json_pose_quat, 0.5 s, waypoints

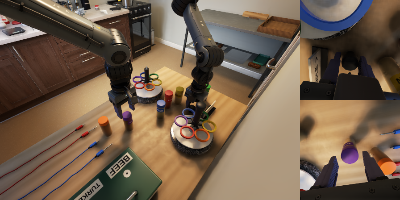R 388 -195 128, 0 0 -100, 0 -100 0, 54. L 546 106 28, 0 0 -100, -100 0 0, 41. Base. Camera 738 -401 579, -50 50 -70, 71 70 -1
{"right": {"position": [0.388, -0.195, 0.128], "rotation": [0.001, 1.000, -0.001, 0.000], "gripper": 0.054}, "left": {"position": [0.546, 0.106, 0.028], "rotation": [0.001, -0.706, 0.708, -0.001], "gripper": 0.041}, "base": [0.000, 0.000, 0.000]}

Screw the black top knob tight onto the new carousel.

{"right": {"position": [0.388, -0.194, 0.128]}, "left": {"position": [0.543, 0.106, 0.046], "rotation": [-0.004, -0.703, 0.711, -0.005], "gripper": 0.001}}
